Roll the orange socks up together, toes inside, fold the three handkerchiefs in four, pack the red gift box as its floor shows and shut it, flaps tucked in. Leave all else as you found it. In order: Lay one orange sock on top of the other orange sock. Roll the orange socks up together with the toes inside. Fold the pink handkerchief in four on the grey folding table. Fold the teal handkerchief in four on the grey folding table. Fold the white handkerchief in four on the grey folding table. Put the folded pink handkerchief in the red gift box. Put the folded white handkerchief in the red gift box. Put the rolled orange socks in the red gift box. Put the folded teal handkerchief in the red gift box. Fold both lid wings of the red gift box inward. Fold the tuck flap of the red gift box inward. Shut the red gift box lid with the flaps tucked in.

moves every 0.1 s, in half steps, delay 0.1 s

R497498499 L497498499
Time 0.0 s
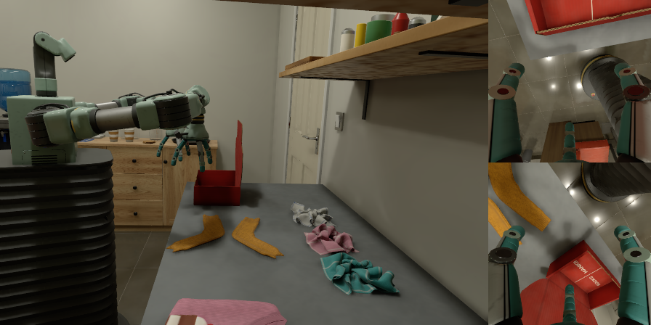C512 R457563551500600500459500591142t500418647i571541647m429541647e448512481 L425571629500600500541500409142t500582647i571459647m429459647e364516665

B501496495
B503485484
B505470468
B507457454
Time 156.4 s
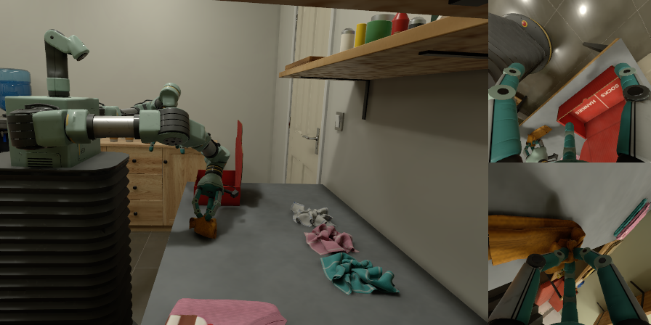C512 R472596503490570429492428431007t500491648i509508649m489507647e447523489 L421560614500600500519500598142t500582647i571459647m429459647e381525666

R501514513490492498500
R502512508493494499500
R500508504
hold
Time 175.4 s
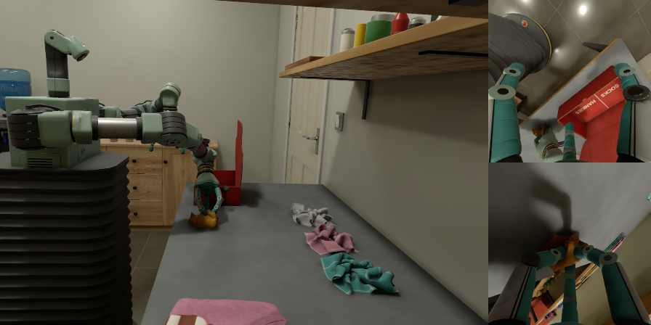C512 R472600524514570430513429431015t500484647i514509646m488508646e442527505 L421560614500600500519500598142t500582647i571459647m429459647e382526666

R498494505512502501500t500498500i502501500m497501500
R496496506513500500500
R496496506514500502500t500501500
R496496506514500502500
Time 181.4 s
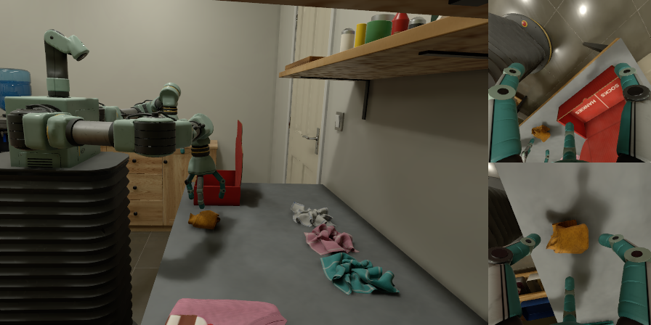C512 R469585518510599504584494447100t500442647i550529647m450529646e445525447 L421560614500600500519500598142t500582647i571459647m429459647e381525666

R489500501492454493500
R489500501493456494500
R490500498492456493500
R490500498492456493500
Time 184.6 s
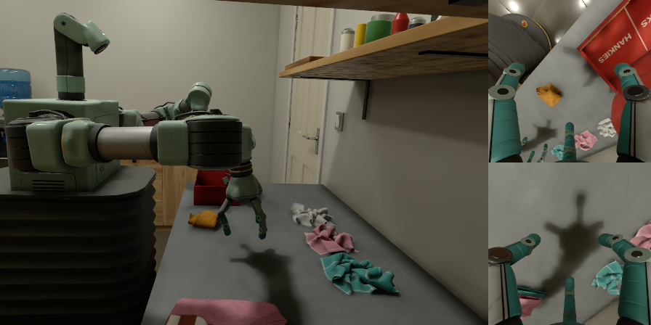C512 R505586460518598501598482503100t500442647i550529647m450529646e484519390 L459560557500600500519500598142t500582647i571459647m429459647e419525608

hold
hold
hold
hold
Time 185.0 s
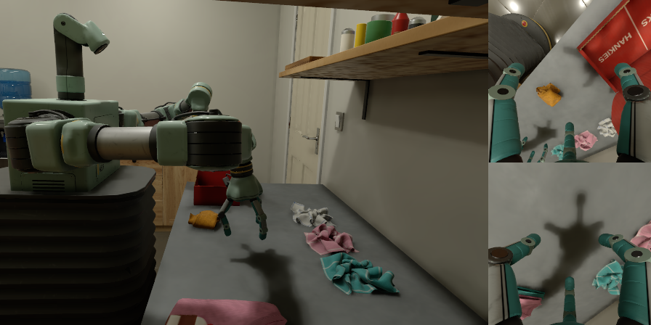C512 R505587460517598502598483503100t500442647i550529647m450529646e484519390 L460560556500600500519500598142t500582647i571459647m429459647e420525608

hold
hold
hold
hold
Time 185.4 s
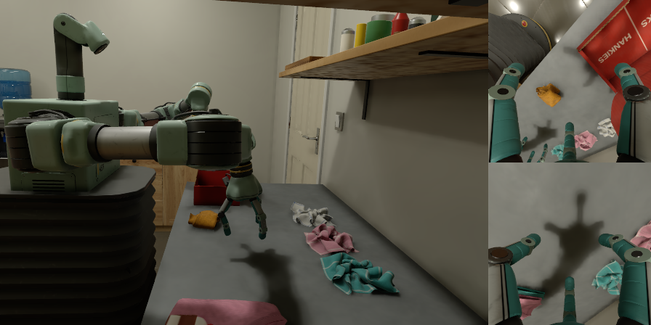C512 R505586460518598501598482503100t500442647i550529647m450529646e484519390 L460560556500600500519500598142t500582647i571459647m429459647e419525608

R499496498502510499500t500510500i493496500m508495500 L500496491t500492500i493504500m507504500
R500494500504522500500t500514500i490494500m511494500 L504496485500498500500t500488500i489506500m511506500
R503490501507540501500i490494500m511494500 L509496476t500489500i490506500m510506500
R504488500510554502500t500509500i490494500m510494500 L513498467501496497500t500492500i491505500m509505500
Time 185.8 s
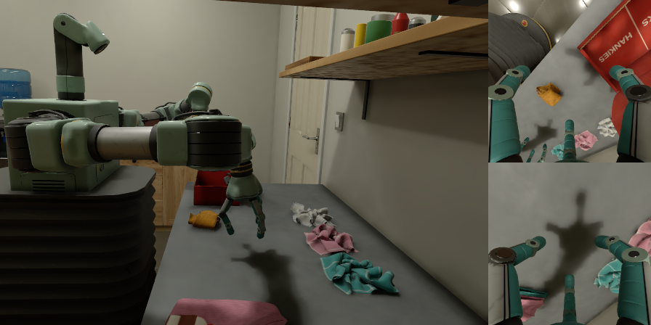C512 R505586460518598502598482497081t500453647i543525647m458525646e484519390 L460560555500600500518500598128t500572647i562464647m438464647e420525608

R506486499512568501500t500501500i498499500m502499500 L517498461501496497500t500494500i490506500m510506500
R506484499514576502500t500505499i494496499m506496499 L521498455501494497500t500495500i490506500m510506500
R507482501516582501500t500505500i496497500m504498500 L523496454499494498500t500494500i491505500m509505500
R507482501516584501500 L524496453498494496500t500493500i490506500m510506500
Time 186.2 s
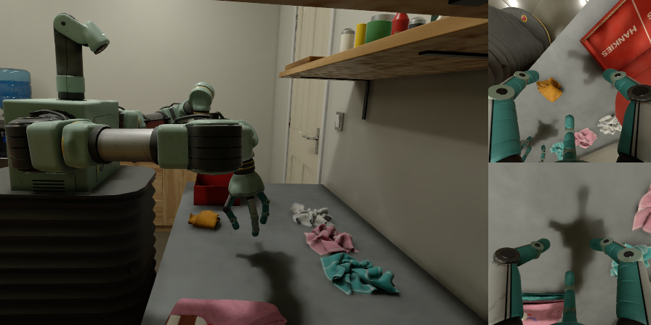C512 R506585461517599502593484467069t500457647i538522647m463521646e484521390 L463560550501600500516499599108t500565647i552470647m448470647e426526605

R509482500516586501500t500502500i497499500m502498500 L524496453498494496500t500492500i490506500m510506500
R507484501514586502500t500506499i492496499m507495499e503522505 L525498455498494496500t500492500i490506500m510506500
R509484500514586502500t500501500i499500500m500500501e503526505 L525498455498494496500t500492500i490506500m510506500
R509484500516586501500t500499500 L526498457498494496500t500491500i496502500m504502500
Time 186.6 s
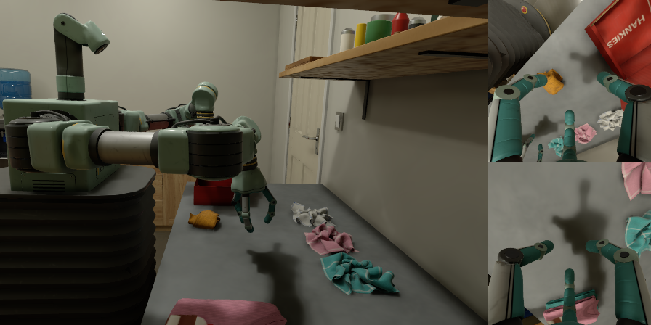C512 R508582461517599502569490428057t500463646i532519646m468518646e484523391 L467560544502600500513500599084t500556647i541476647m459476647e434527601

R509484500516584501500m497502501 L528496456498494496500t500492500i495503500m505503500
R507484501516584501500 L529496458498494496500t500489500
R509486500516584501500e503512505 L530496460501494497500t500498499i496502499m504502499e539490471
R509486500517586503500e501522506 L530498461501494497500t500491498i486508496m514508496e536490474
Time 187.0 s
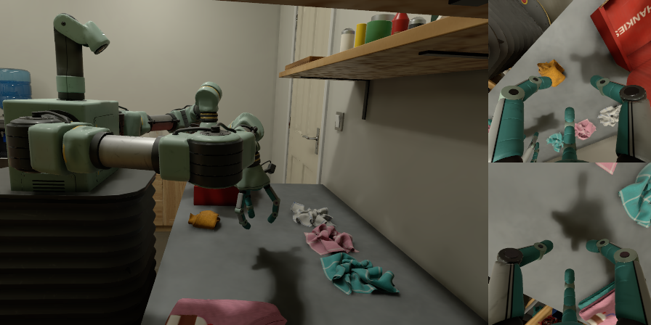C512 R509580461517598503530497405059t500462646i532519646m467519647e484526391 L472560537504600499510501600067t500545647i535480647m465480647e441527596

R509488500517586503500e502524508 L531498463498494496500t500498500i499501500m501501500e535492470
R509486500517586503500e502524508 L531496463498494496500t500491499i492505498m508505498
R509488500515586504500e502522508 L531498463498494496500t500499501i506496502m494496502
R509488500515586504500e501524513 L530496466498494496500i505497501m495497501
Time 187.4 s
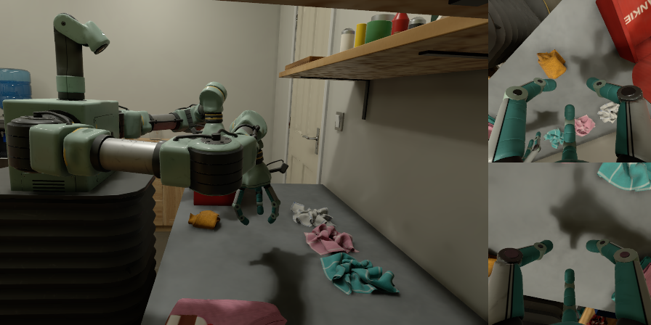C512 R511578462517599504479507402059t500462646i533519646m467519647e484529392 L477560531506600499506501600050t500537646i527485645m473485645e447526592

R509488500515586504500 L531498468498494496500
R508490498517586503500 L532496469497494495500
R508492498517586503500e501514506 L533500471498494496500
R510492498517586503500e501504502 L533500471498494496500
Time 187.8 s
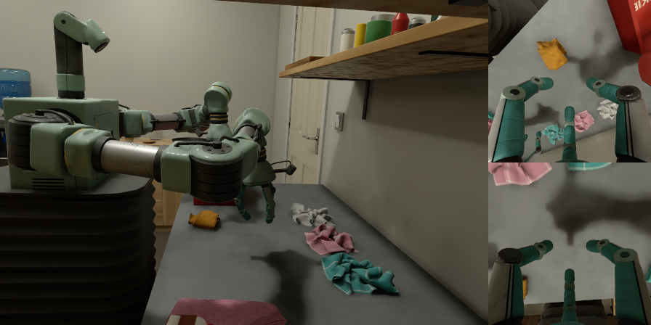C512 R513577462516599504438514423059t500462646i533519646m467519647e484532393 L483560526508600498503502600059t500538647i532481647m468481647e451526588

R511490499515586504500e502494504 L536500472498492496500
R511488499515586504500e501496502 L536500474497492495500
R508490498517584503500e501498502 L538502473497494495500
R508490498518584505500e500500500 L537506476496494495500
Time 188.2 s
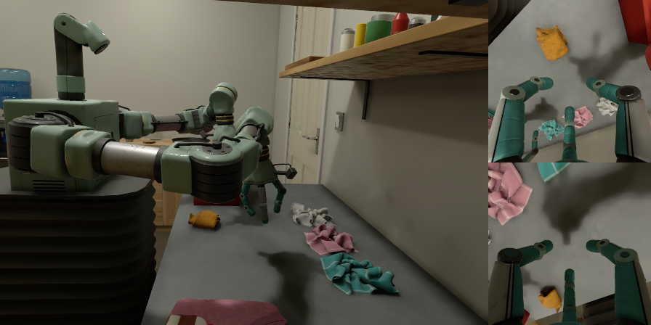C512 R515576462517598505410517460059t500462646i533519646m467519647e485532393 L488561522510600497499503600059t500538647i533481647m467481647e455527584

R510492498518586505500 L539508475496494495500
R512490497518586505500e500500500 L540510477496494495500
R511492499518586505500 L542512476496494495500
R510492498518584505500e499504498 L543514478496494495500
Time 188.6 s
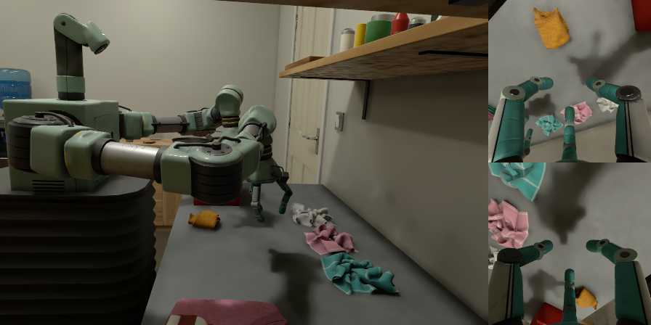C512 R517575462517598507402516505059t500462646i533519646m467519647e485533393 L495562518512599495496505600060t500538647i533481647m467481647e458528580

R510492498519586507500e499504498 L543514478496494495500
R510492498519586507500 L543514480496494495500
R510494498520586506500e499506498 L543516480496494495500
R512494497520584506500 L544518481495494494500
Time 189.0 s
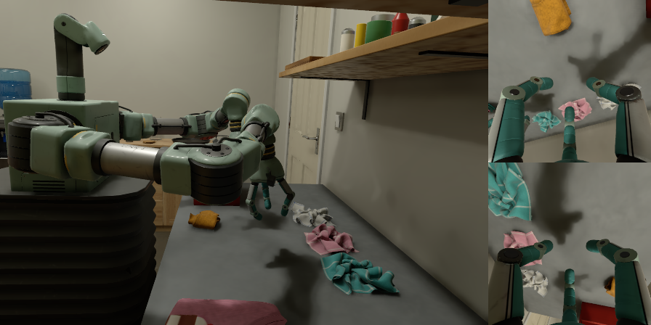C512 R519574462517598509414511550059t500462646i533519646m467519647e484533393 L502565515514599493493508599060t500538647i533481647m467481647e461531577

R512494497521584508500e499506498 L547518482495494494500
R512494497519584509500e499506498 L548518484495494494500
R510494498520584510500e499508498 L548520484495494494500
R510494498520584510500e499504498 L548520484493494494500
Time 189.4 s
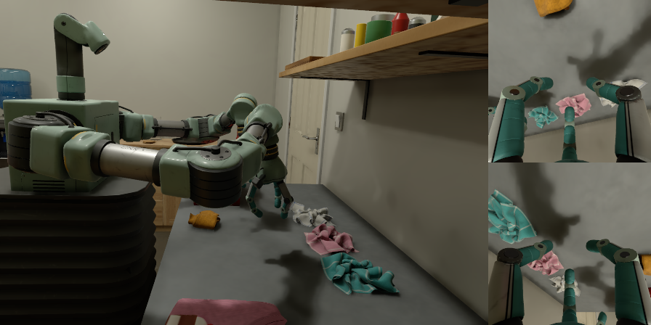C512 R521573462518598512444500583059t500462646i533519646m467519647e484534392 L510568512517598491490511599060t500538647i533481647m467481647e463534573

R510494498520580510500 L545518488494494496500
R510494498519574509500 L543516489494494496500
R508496498514560507500 L534516493496494495500
R505498497511546506500 L526512494
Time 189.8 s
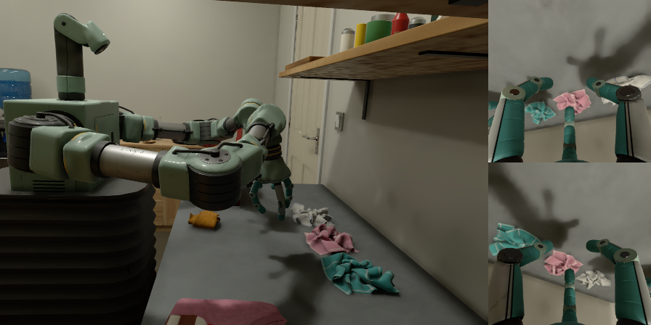C512 R523573461518597514483489598059t500462646i533519646m467519647e484535392 L517571510519597488487514598060t500538647i533481647m467481647e465537570

R502496499508530503500e500502500 L516506497
hold
hold
hold
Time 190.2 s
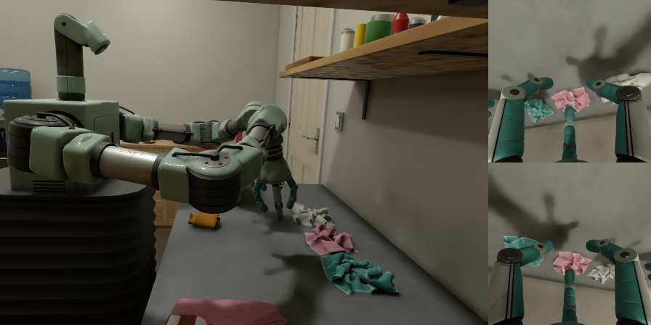C512 R524573461519597515500484599059t500462646i533519646m467519647e484536391 L520573510521597488486515598060t500538647i533481647m467481647e466539568

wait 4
R498498501
hold
hold
hold
R505502502500502500500t500503500i497498500m505497499 L505502497499498498500t500495500i496502500m504502500
R511508506t500511500i490494500m511494499 L514508496t500488500i490506500m510506500e505502491
R523516511501506497500t500511500i490494500 L526518494498494496500t500488500i490506500m510506500e506504489
